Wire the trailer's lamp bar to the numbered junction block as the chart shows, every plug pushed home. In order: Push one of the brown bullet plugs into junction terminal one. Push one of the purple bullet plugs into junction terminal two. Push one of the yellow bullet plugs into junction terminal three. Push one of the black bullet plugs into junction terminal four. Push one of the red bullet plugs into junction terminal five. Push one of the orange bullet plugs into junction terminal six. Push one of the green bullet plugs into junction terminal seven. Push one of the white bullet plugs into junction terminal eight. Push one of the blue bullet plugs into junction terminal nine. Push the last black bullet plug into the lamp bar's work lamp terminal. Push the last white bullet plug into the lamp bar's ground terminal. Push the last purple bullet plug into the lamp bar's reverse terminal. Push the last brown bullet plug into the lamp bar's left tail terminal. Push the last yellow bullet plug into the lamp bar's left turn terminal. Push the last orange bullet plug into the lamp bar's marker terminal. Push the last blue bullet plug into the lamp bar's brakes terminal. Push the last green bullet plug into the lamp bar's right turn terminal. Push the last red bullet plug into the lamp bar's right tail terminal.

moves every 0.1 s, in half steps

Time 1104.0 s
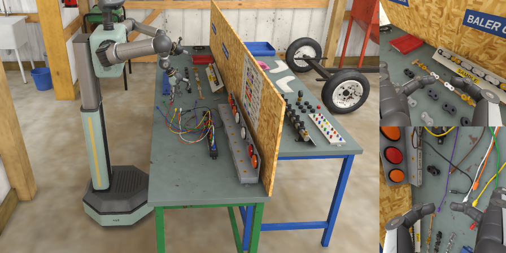C529 R492721761551586508416551480026t500477629i523599632m500521630r477600631e464622692 L497705913570547554562500421025t500523629i523398629m500480631r477397629e386650923

R507502511538562505500e504502509
R509500510539562507500e502500510
R509500510537562508500e503496512
R507500511537560508500e503498512
R507500511536558506500e502500510
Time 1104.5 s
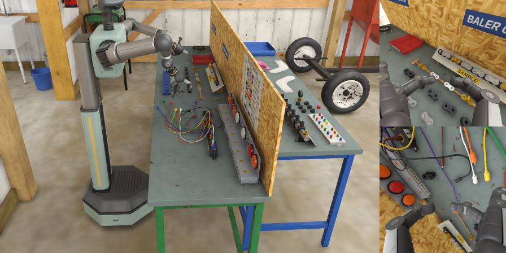C529 R494721765549587508421540546026t500477629i523599632m500521630r477600631e465622695 L497705913570547554562500421025t500523629i523398629m500480631r477397629e386650923

R506500509532556507500e503500512
R506498509532554507500e502502510
R507498511530552505500e504502507
R504500509528548506500e503500512
R504500509526544506500e502500508
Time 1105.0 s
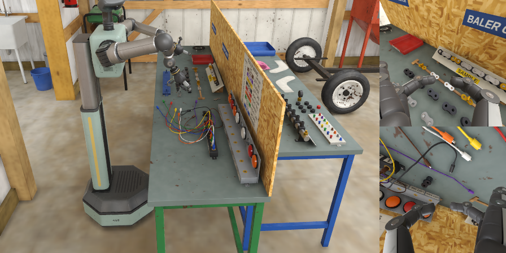C529 R497722768548587509453517587026t500477629i523599632m500521630r477600631e465621698 L497705913570547554562500421025t500523629i523398629m500480631r477397629e386650923

R506498507526542504500e501500506
R503498505522538505500e501500506
R503498505519532504500
R503498505517528502500e502500508
R503498503515524503500
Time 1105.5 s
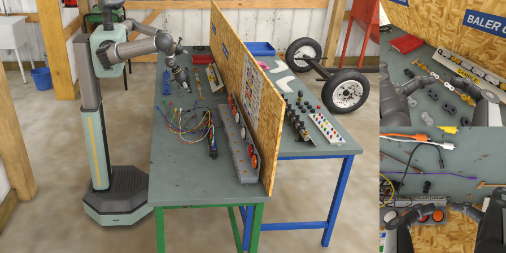C529 R498722770547588510486497599026t500477629i523599632m500521630r477600631e465621699 L497705913570547554562500421025t500523629i523398629m500480631r477397629e386650923

R500498502511518504500
R498500500509514502500e501502504
R498498500504510501500
R498498500502504500500
hold
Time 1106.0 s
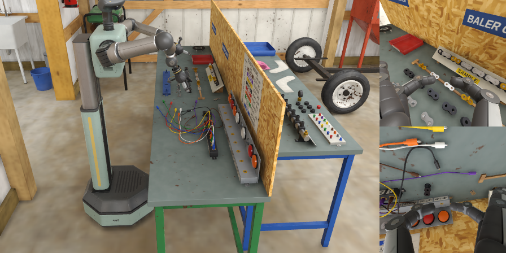C529 R499721771547588510498490600026t500477629i523599632m500521630r477600631e466621700 L497705913570547554562500421025t500523629i523398629m500480631r477397629e386650923

hold
hold
R497528497
R497556497
R499576496
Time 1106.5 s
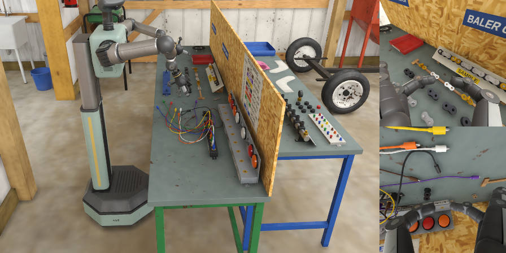C529 R499730771547588510498490600026t500477629i523599632m500521630r477600631e467625701 L497705913570547554562500421025t500523629i523398629m500480631r477397629e386650923

R500578498e513552513
R497570497e511546514
R498552499e506534507
R497526497
R497508497
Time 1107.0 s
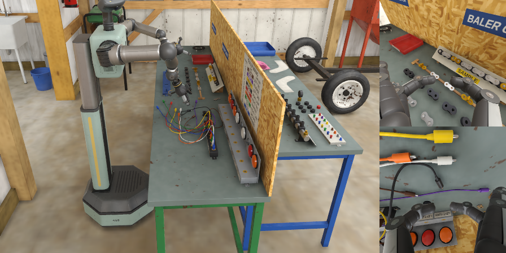C529 R499744771547588510498490600026t500477629i523599632m500521630r477600631e469636703 L497705913570547554562500421025t500523629i523398629m500480631r477397629e386650923

hold
hold
R491522498500496500500
R487544499500494500500
R489554498500494500500
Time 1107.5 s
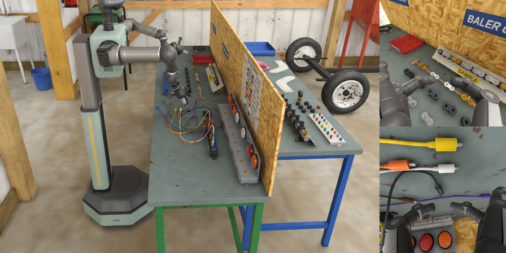C529 R497750771546588511495490599026t500477629i523599632m500521630r477600631e470640703 L497705913570547554562500421025t500523629i523398629m500480631r477397629e386650923

R491554498
R494544499500498500500
R496532499500498500500
R498516499
hold
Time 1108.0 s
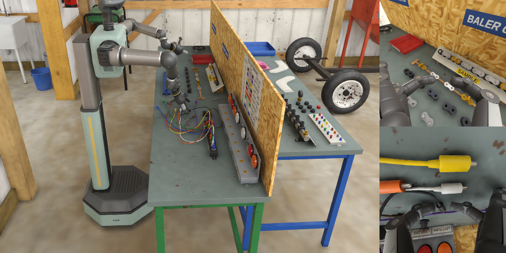C529 R497759771546588512493491599026t500477629i523599632m500521630r477600631e470647704 L497705913570547554562500421025t500523629i523398629m500480631r477397629e386650923

Ri500506495
hold
Rt500502500i500503497m500499500r500502498
R499500496t500505500m500495500
R501500496
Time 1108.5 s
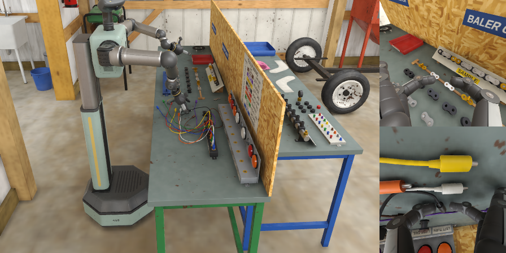C529 R497760771546588512493491599021t500480629i523601631m500518630r477599632e470648704 L497705913570547554562500421025t500523629i523398629m500480631r477397629e386650923

R503502495t500504500m500495500r500503497
R503502495t500503500i500502498m500495500
Rt500503500m500495500
Rm500495500
Rt500503500m500495500
